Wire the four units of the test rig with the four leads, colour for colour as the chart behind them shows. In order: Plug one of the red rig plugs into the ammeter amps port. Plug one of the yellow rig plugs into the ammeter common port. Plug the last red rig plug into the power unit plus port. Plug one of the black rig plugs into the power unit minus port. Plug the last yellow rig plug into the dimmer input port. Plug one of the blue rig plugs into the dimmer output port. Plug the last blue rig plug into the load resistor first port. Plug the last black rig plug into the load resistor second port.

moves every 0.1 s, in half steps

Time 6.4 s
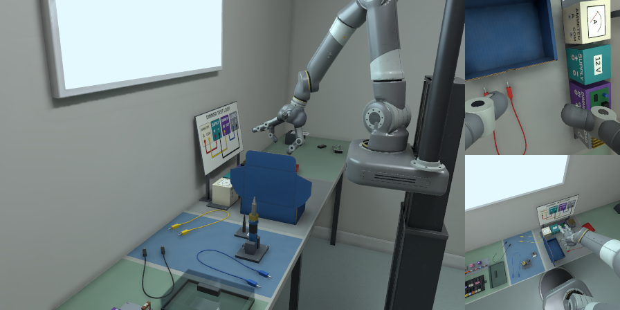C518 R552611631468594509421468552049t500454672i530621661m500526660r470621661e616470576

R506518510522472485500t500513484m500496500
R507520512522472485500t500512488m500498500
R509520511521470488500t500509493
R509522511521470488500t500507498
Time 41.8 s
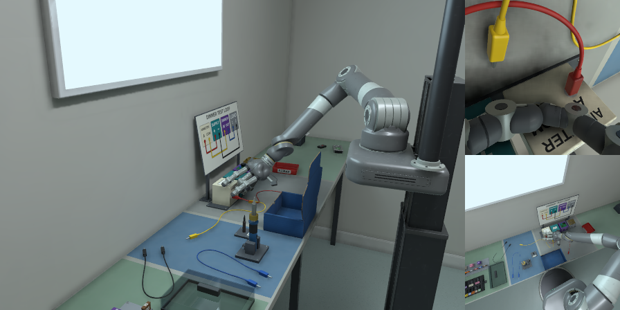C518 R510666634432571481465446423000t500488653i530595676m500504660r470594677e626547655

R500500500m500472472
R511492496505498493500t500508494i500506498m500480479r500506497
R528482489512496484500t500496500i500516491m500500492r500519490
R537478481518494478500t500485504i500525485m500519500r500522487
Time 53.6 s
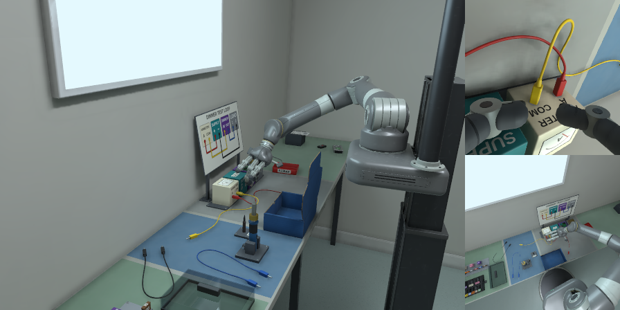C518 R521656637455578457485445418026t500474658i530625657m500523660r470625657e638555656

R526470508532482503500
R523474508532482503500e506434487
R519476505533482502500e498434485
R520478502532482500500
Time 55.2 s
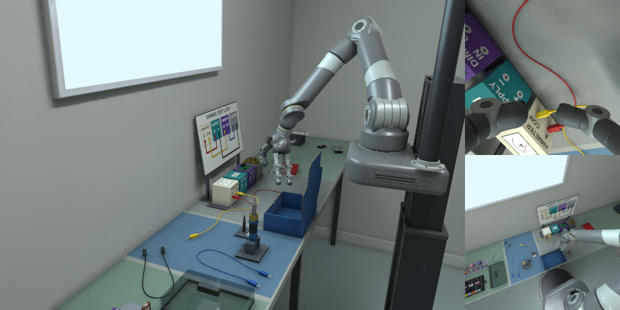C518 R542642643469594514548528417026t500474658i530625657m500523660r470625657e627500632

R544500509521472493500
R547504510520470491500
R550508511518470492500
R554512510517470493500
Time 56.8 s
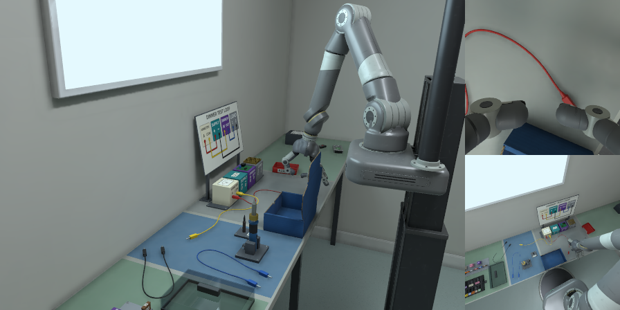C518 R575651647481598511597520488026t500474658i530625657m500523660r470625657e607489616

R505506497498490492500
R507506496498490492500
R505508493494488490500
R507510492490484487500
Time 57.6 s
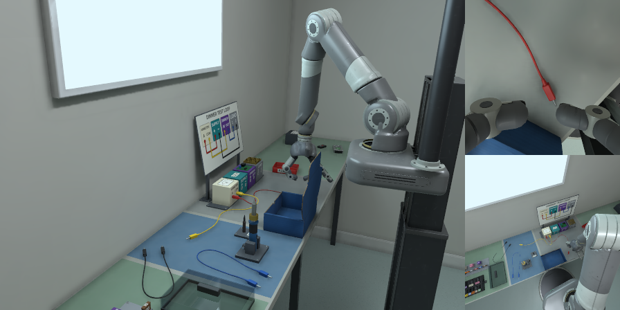C518 R578655643498600494599503513026t500474658i530625657m500523660r470625657e580496607

R504520486480474481500
R503526485478474482500
R504532486479476484500
R504540491484482488500
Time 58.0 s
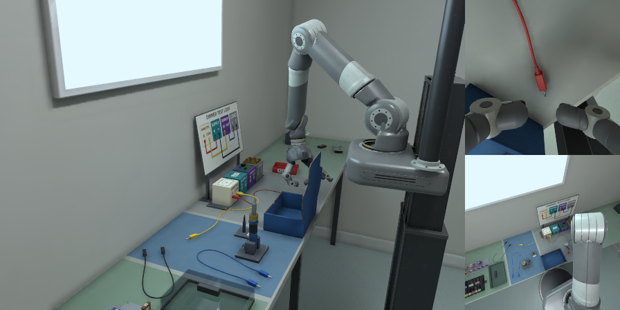C518 R579660640514597480594493532026t500474658i530625657m500523660r470625657e568506608

R503540494489488493500
R501524495
R499508498
hold
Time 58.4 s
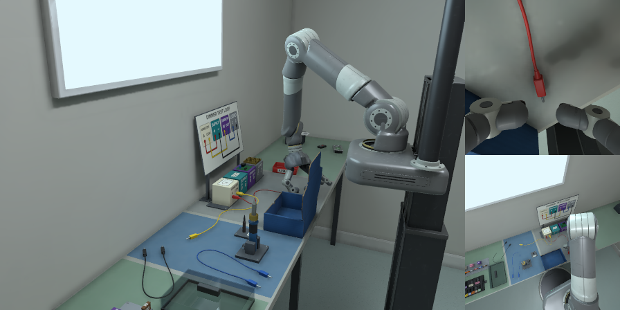C518 R580666639518595476592492538026t500474658i530625657m500523660r470625657e565512610

hold
R502524496
R505548493
R505552493
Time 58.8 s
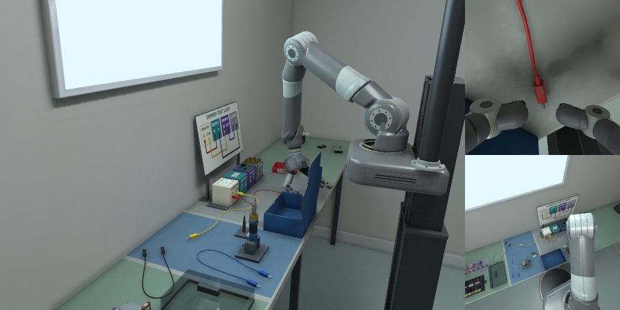C518 R580671638518595476592492538026t500474658i530625657m500523660r470625657e564516613

R503540498
R502530499
R500524500
R500514500
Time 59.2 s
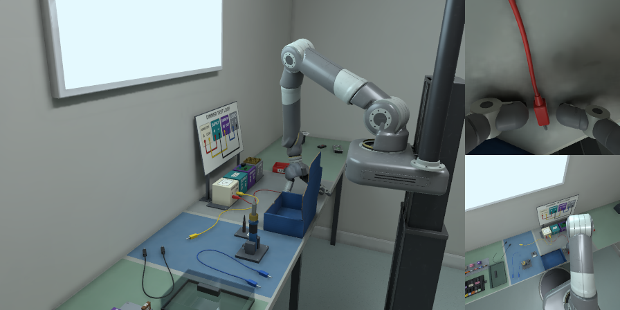C518 R581678638518595476592492538025t500475656i530625657m500523660r470625657e562521616

Rt500503502m500494500
Rm500495500
Rm500495500
Rt500502502m500495500
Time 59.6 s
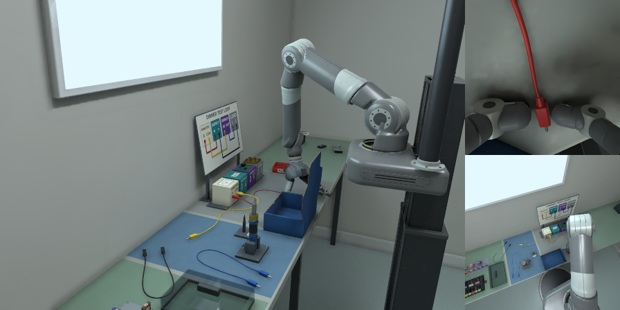C518 R580678638517596476592493538018t500478656i530625657m500519660r470625657e563521616

R503508501t500502502m500495500
Rm500495500
Rt500502502m500495500
Rt500502502m500495500
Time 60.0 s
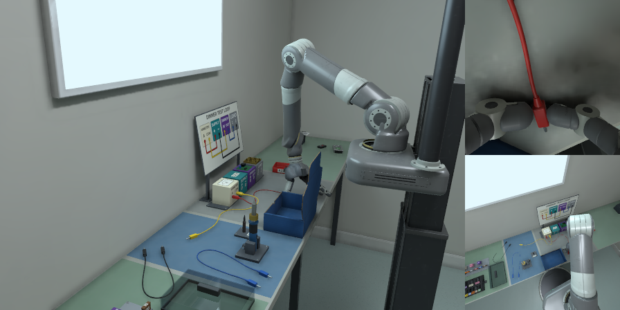C518 R580678638517596476592493538011t500479656i530625657m500514660r470625657e563521616

Rt500498502m500499500
Rt500506498i500496503m500487493r500498502
Rt500515492i500493506m500475482r500494505
Rt500521488i500493506m500468474r500492506
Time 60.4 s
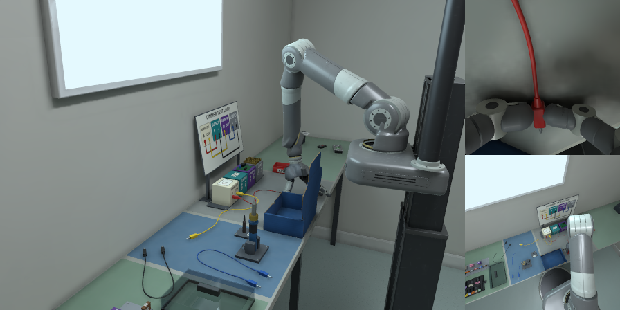C518 R580678638517596476592493538007t500480655i530622659m500510659r470623658e563521616

R503498501t500520489i500492506m500470476r500492506
R503480501t500521489i500492506m500468475r500492506
R500466500t500520490i500492506m500469477r500492505
R500464500t500517492i500492505m500473481r500492505
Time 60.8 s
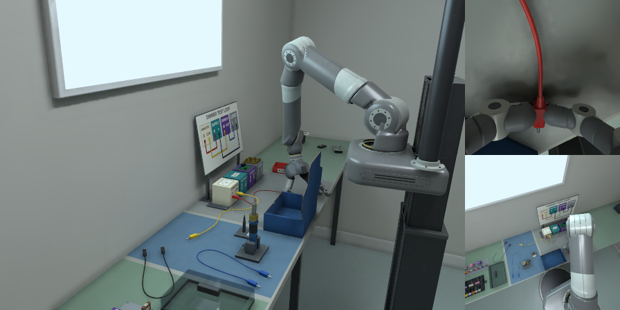C518 R581675638518596476592492538005t500482655i530613666m500511660r470613666e563518614

R502474499t500513493i500492505m500476484r500492505
R500488500t500510496i500492505m500481488r500492505
Rt500508496i500492505m500483489r500492505
Ri500492505r500492504
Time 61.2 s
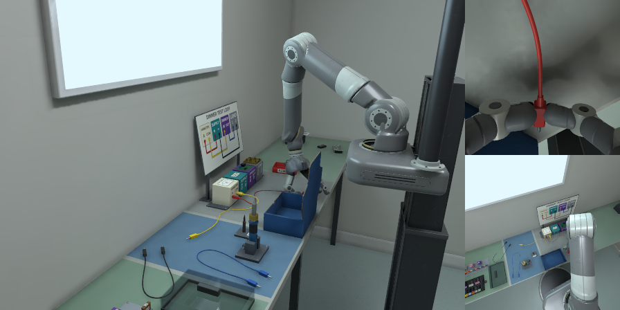C518 R581671638518595476592492538005t500482656i530604672m500511660r470603672e564516612

Ri500491504r500491504
R495490503500504500500
R484474509503510501500
R473464518506516503500i500498501r500498501
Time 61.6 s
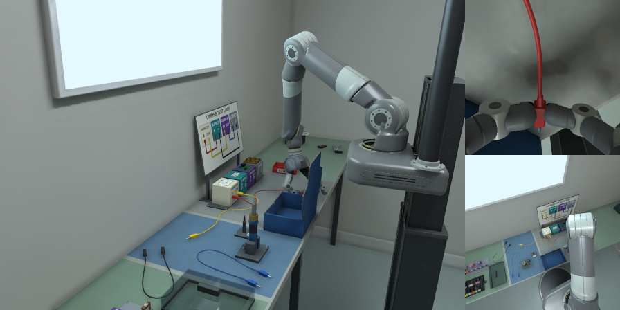C518 R579669639517596476594492534006t500482656i530595676m500511660r470595676e564514611

R461462525510524506500
R453466527510530506500t500510495m500481488
R456470523507534505500t500512493m500478485
R461474516505536504500t500514492m500475482
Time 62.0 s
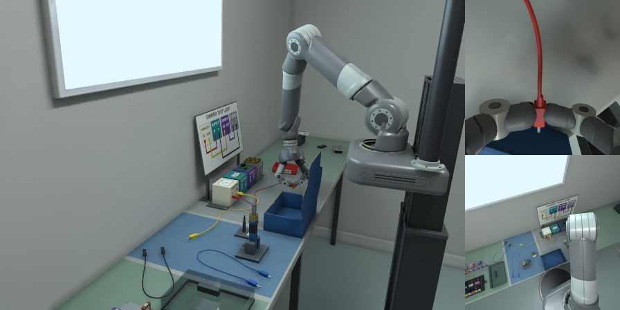C518 R570661644509598480599494513005t500482656i530594676m500511660r470594676e566508607

R466478505502538503500t500517490m500472479
R468480497499538503500t500519489m500469476
R473480493497536502500t500520487m500466473
R475482489494536501500
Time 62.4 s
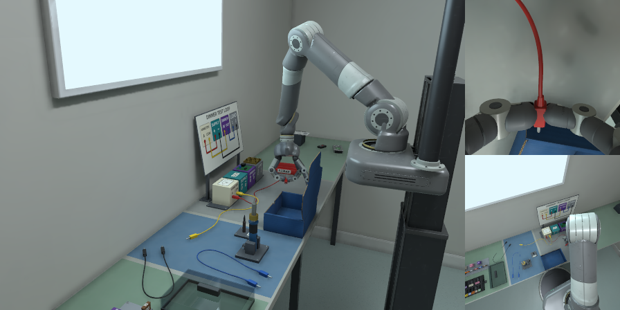C518 R563656644501598479599495484005t500483656i530594676m500511660r470594676e566506605

R479484487493536500500t500520487m500466472
R480484486490536499500
R481484483490534499500
R483486482490534499500
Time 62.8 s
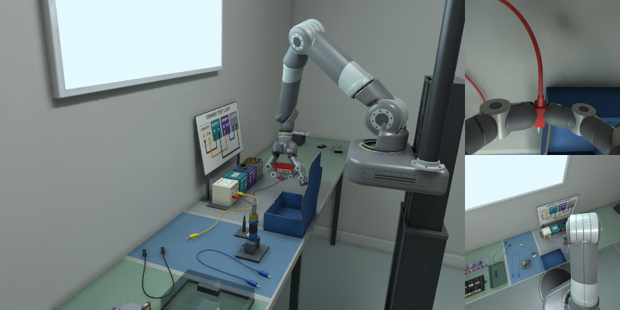C518 R558653641496596473591493458005t500483656i530594676m500511660r470594676e567504604

R483490482489536497500
R484492484489534497500
R483494487487534498500
R482496489487536498500
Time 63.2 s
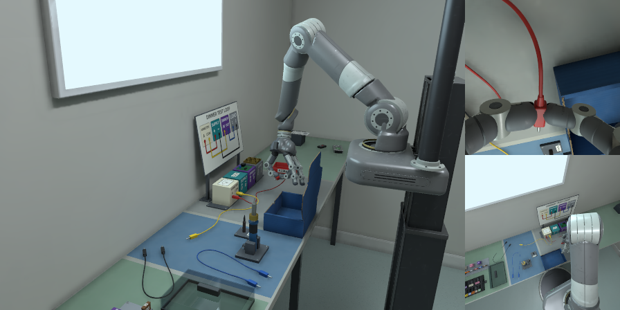C518 R554651637490594467576486436005t500483656i530594676m500511660r470594676e568504604

R484498493487534498500
R484502493487534498500
R483504494487534498500
R485506497487534498500
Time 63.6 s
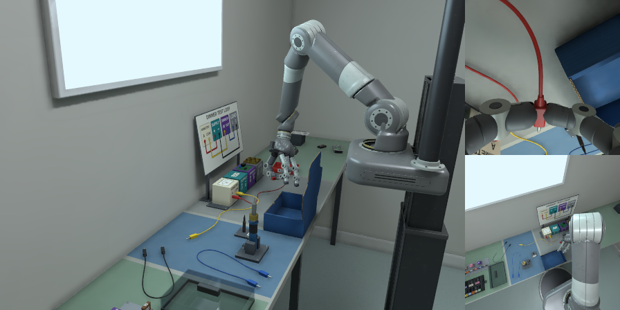C518 R550651635482591463556478420005t500483656i530594676m500511660r470594676e568505607

R486508499485534497500
R484510500485534497500
R483512503486534499500
R484514504486532499500
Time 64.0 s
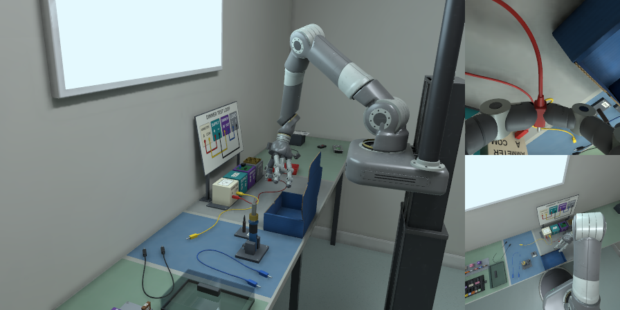C518 R546653635474587458533468411005t500483656i530594676m500511660r470594676e569509612

R485516506485532497500
R483518507483534498500
R484520509483534498500
R484522509483532498500
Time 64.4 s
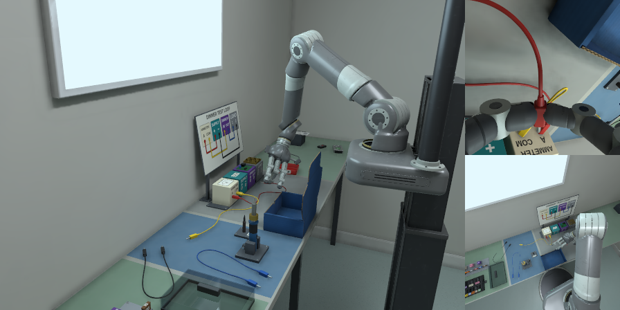C518 R542657637464582456509456411005t500483656i530594676m500511660r470594676e570514618

R480520509483530498500
R479522512480530498500
R476524511480530498500
R472524516480530498500
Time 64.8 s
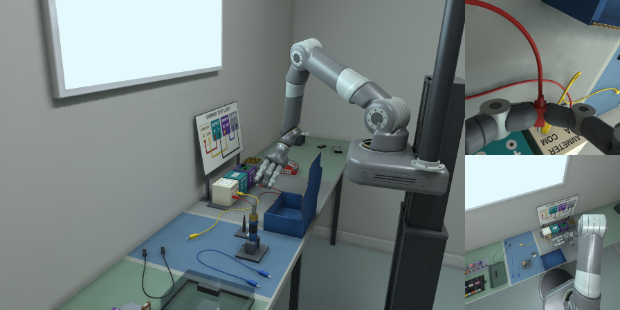C518 R537662639456576453488443419005t500483656i530594676m500511660r470594676e572521625

R463526516477530497500
R458526519480524498500
R456524520488516500500
R465516515496510500500
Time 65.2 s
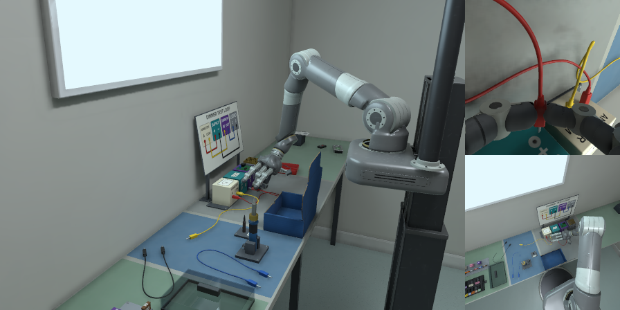C518 R528667643449571451473433431005t500483656i530594676m500511660r470594676e572531631

R483506507
Rt500519487m500468474
R503498501500500500500t500516490i500496502m500472479r500496502
R500500500t500513492i500492503m500476483r500492503
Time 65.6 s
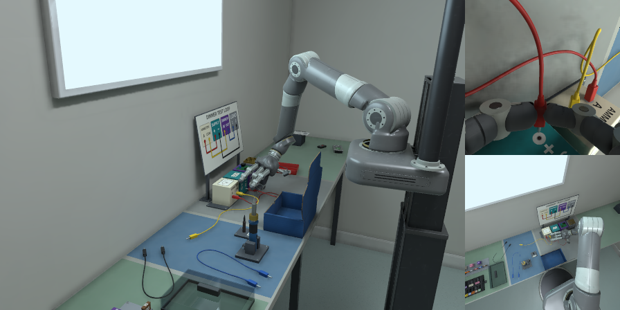C518 R526668644448570452472432432005t500483656i530594677m500511660r470594676e572532631

R500500500t500510495m500481488
R494500501500502500500t500508495i500498501m500483489r500498501
R483500503500504500500i500503499r500503499
R477502504t500509495i500505498r500505498
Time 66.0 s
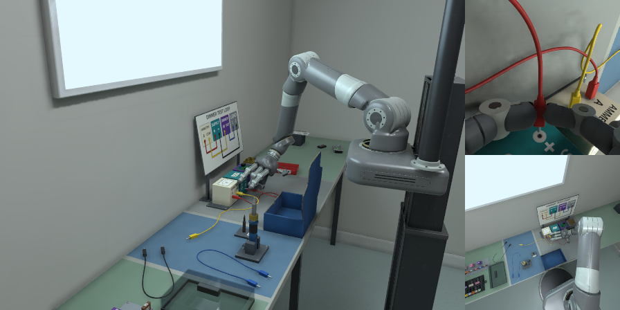C518 R525668644447570452470432433005t500482656i530589679m500511660r470589679e572532631

R480500505
R483498507i500503498r500504499
R487500505
R489500504
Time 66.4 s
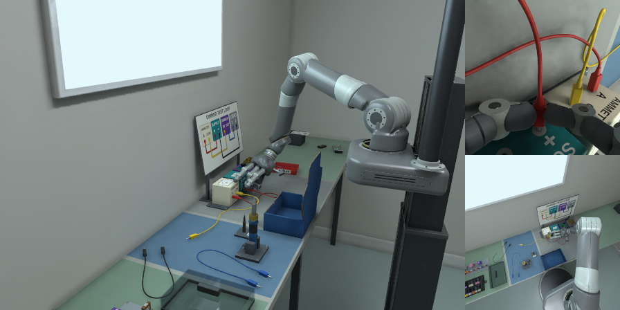C518 R521668646447570452470432433006t500482656i530593677m500511660r470594677e571534631

R487500505t500511494i500502500m500480487r500501499
R485500506t500514492m500477484
R487502505t500516491i500501500m500474481
R485500506t500518489m500471477
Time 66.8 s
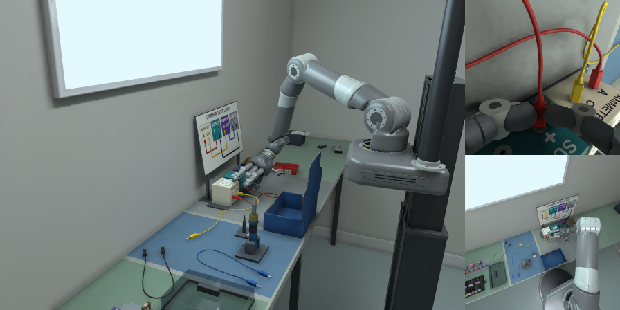C518 R520668646447570452470432433005t500482656i530595676m500511660r470595676e570534631

R482500508t500520488m500468475
R480502509t500520487m500466473
R478500510m500466472
R476500511502502499500
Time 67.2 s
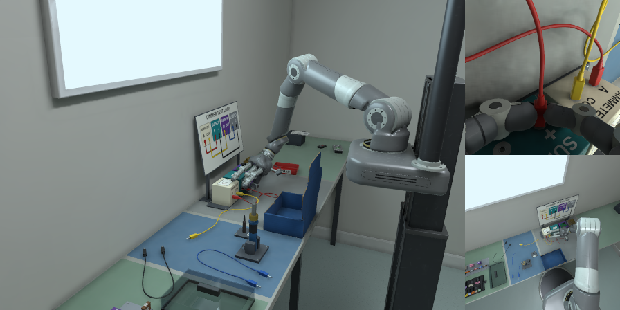C518 R518668647447570452471432433005t500483656i530594676m500511660r470595676e570535631

R478502510
hold
R476500511
hold
hold
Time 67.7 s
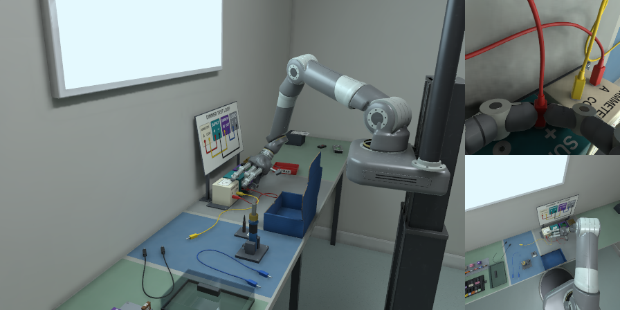C518 R518668647448571453470433432005t500483656i530594676m500511660r470595676e570535631

R490500503
R502500499
R503502498
hold
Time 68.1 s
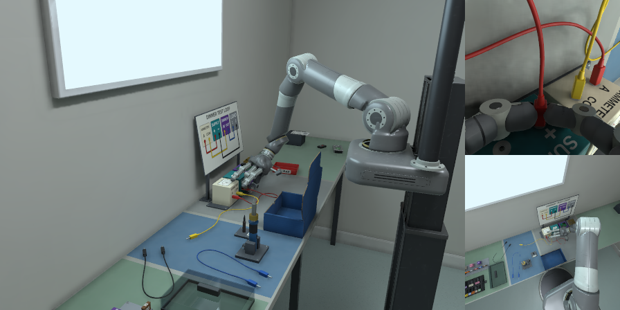C518 R518668647447571453470433432005t500483656i530594676m500511660r470595676e570534631

hold
Rt500511494m500480488
Rt500499500m500499500
Rt500498500m500501500
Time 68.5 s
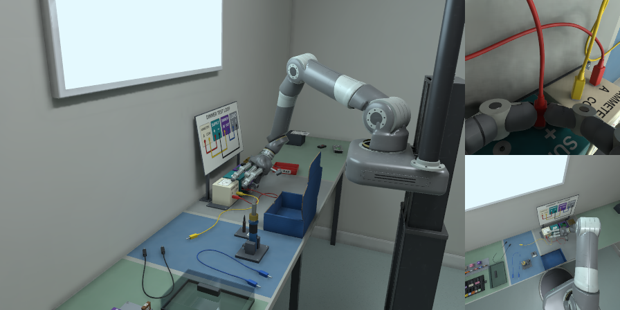C518 R519668647447571453470433432007t500482656i530594676m500512661r470595676e570534631

Rt500497500m500502500
Rt500496500m500503500
Rt500492500i500509496m500510499r500509496
Rt500492501i500519490m500511499r500519490
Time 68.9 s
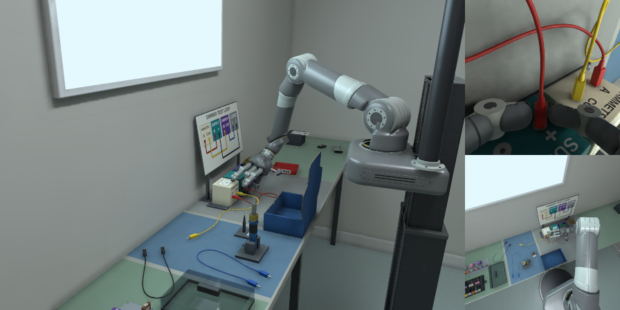C518 R519668647447571453470433432018t500477656i530599675m500518660r470599674e570534631

Rt500496501i500523486m500508499r500520489
Rt500500501i500519487m500503500r500517489
Rr500512491
Rt500501501i500508493m500499500
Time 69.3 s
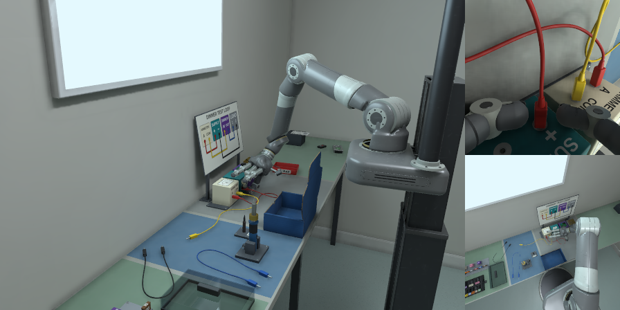C518 R519668647447571453470433432025t500475657i530620661m500523660r470620661e570534631

Rr500506495
hold
Ri500502498
Rr500502498
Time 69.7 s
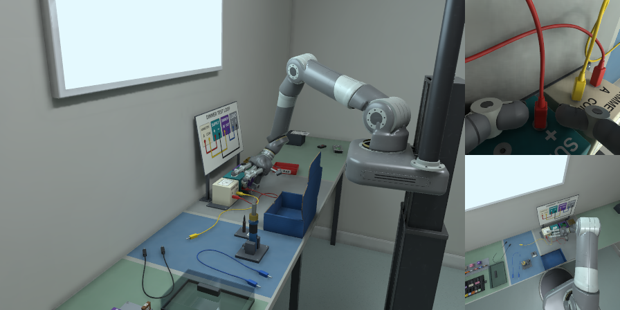C518 R519668647447571453470433432025t500475658i530624657m500523660r470623659e570534631

R505488501t500498500m500502500
R514468504502500499500
R511450491510504497500r500503497
R497438467521508493500r500503497
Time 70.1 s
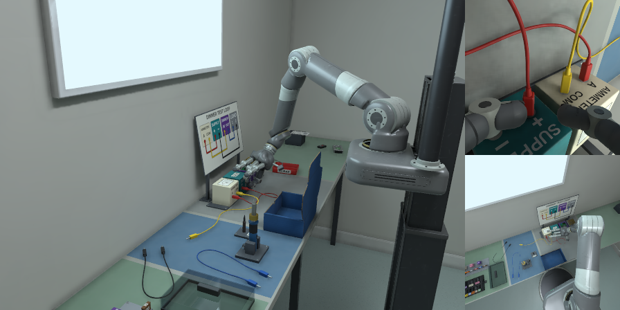C518 R521660646447574458467437430028t500473658i530624657m500524660r470622659e571527628

R481438442529510490500
R463450424533510490500
R452466417535510489500
R445474412535512489500
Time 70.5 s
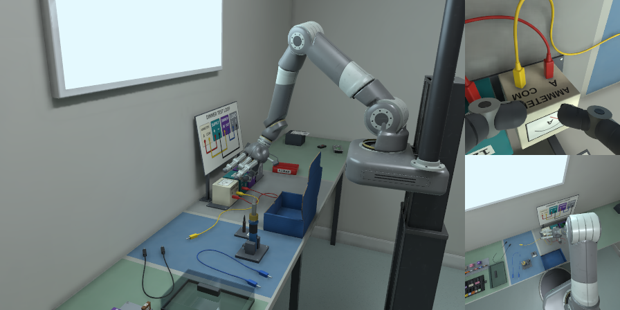C518 R512651630451585483457459420028t500473658i530624657m500525660r470622659e566506604

R440478408533512490500
R439484406529512490500r500504496
R438492404523512492500
R436498405519510494500
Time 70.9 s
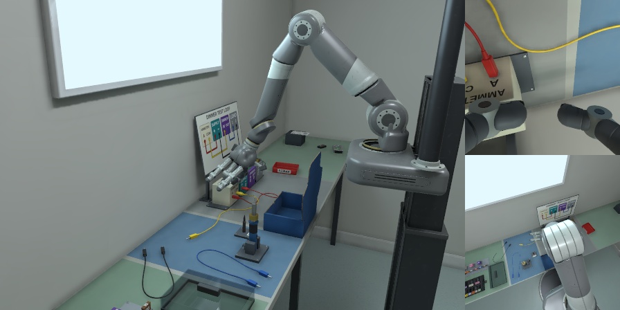C518 R499648610456590504448478418028t500473658i530624657m500525660r470622659e562497580

R435502406513510495500
R433506407507510496500
R433510411502510496500
R434516413497508499500
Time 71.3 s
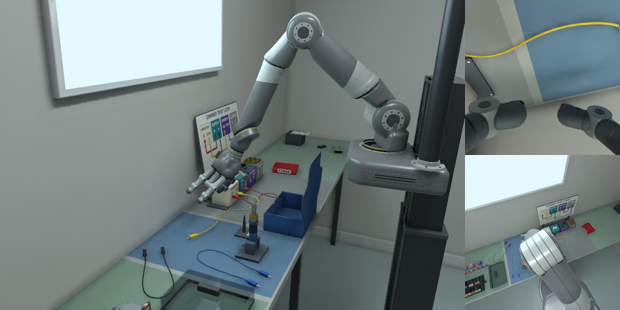C518 R485650590460591512441484421028t500473658i530624657m500525660r470622659e557500565

R434518413496508500500
R434520413495508499500
R435518410495508499500
R436516412496508500500
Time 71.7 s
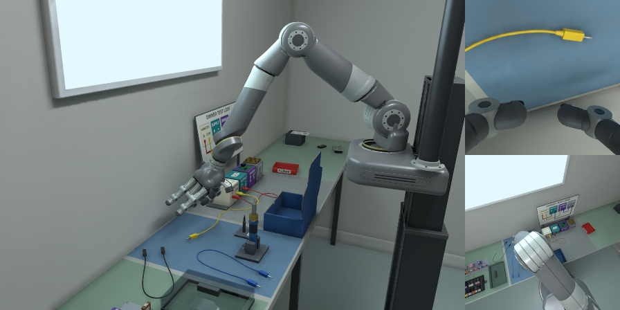C518 R471654570462592511435482426028t500473658i530624657m500525660r470622659e551506561

R437514407497508499500
R439512406499508498500
R440510408503508498500e473544458
R440508408508508498500
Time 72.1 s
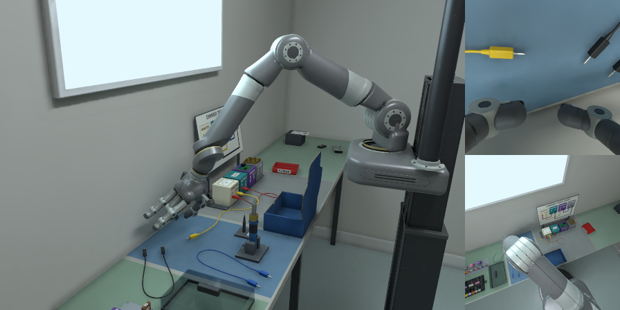C518 R457657550465592515430484430028t500473658i530624657m500525660r470622659e545516553

R442512407508508498500
R445520405509508499500
R455528425509506499500
R471538450506504499500
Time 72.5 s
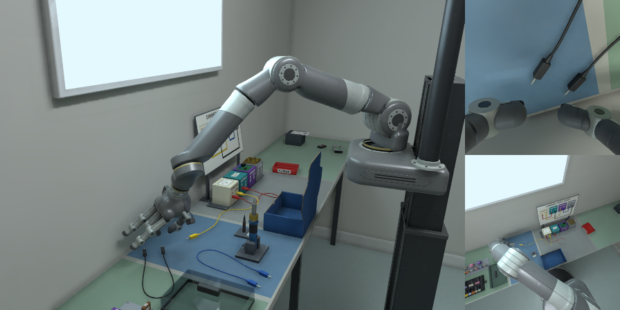C518 R447662532468592522426490434028t500473658i530624657m500525660r470622659e540531540

R484534477503502501500
R494516494
hold
hold
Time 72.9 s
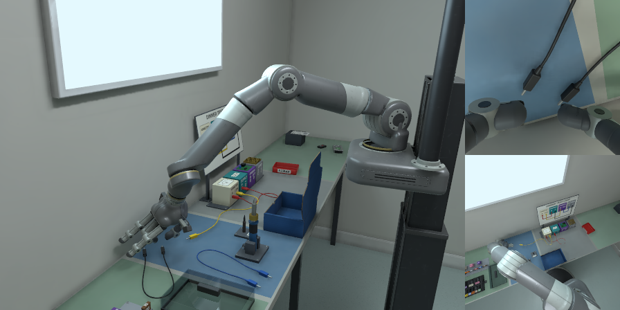C518 R446665530468592523426490434028t500473658i530624657m500525660r470622659e538537537

hold
hold
hold
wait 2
R500526507
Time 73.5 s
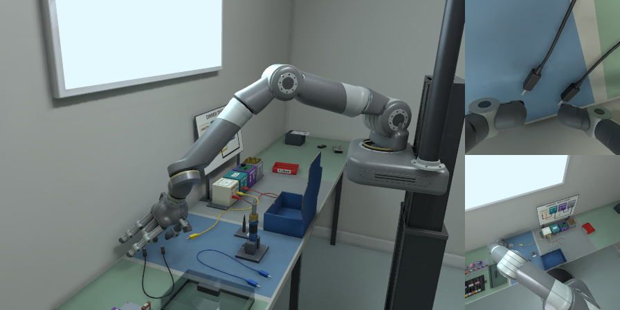C518 R445665530468592523426490434028t500473658i530624657m500525660r470622659e538537537

R500550512
R499554510
R498540504
R501530502
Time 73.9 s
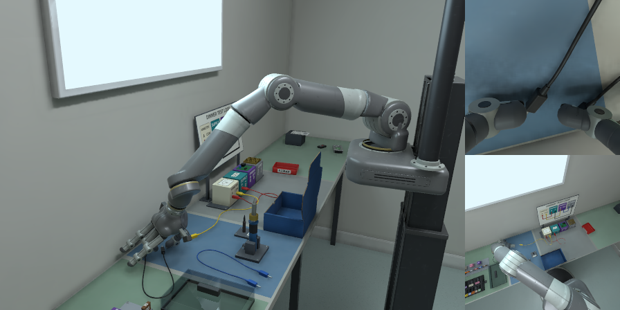C518 R445676532468592523426491434028t500473658i530624657m500525660r470622659e536544537

R501524502
R500514500
Rt500504501m500495500r500503498
R501512497500500500500
